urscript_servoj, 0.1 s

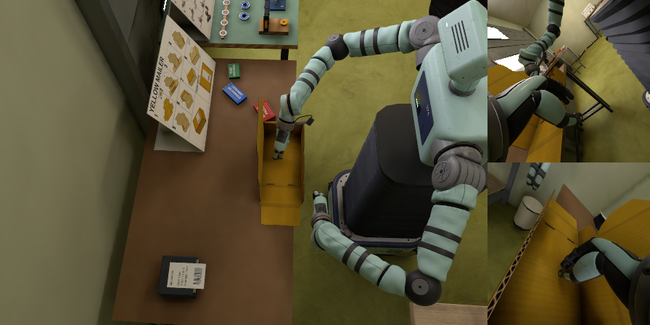R joints 61 30 -59 84 83 -57 4, 513 26 846, 3 7 -100, 37 93 7, 3, tips 13 31 105, 18 48 105, 4 47 105. L joints 30 73 -47 107 142 -51 -68, 384 213 850, 3 -34 -94, -9 94 -34, 30, tips 13 -18 104, 17 -61 105, 3 -60 105. Torso joints 253. Base. Camera 564 685 2183, 6 -42 -90, -100 -4 -4
servoj([1.0647, 0.5211, -1.0335, 1.4706, 1.4529, -1.0000, 0.0763]) # right
rq_move(244) # right
set_thumb([0.013, 0.031, 0.105]) # right
set_index([0.018, 0.048, 0.105]) # right
set_middle([0.004, 0.047, 0.105]) # right
servoj([0.5159, 1.2787, -0.8153, 1.8753, 2.4710, -0.8816, -1.1836]) # left
rq_move(161) # left
set_thumb([0.013, -0.018, 0.104]) # left
set_index([0.017, -0.061, 0.105]) # left
set_middle([0.003, -0.060, 0.105]) # left
set_torso([0.253])
set_base([0.000, 0.000, 0.0000])

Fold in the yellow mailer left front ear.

servoj([1.0638, 0.5241, -1.0328, 1.4729, 1.4549, -1.0003, 0.0752]) # right
rq_move(245) # right
servoj([0.5189, 1.2760, -0.8179, 1.8736, 2.4665, -0.8794, -1.1800]) # left
set_base([0.000, 0.000, -0.0001])
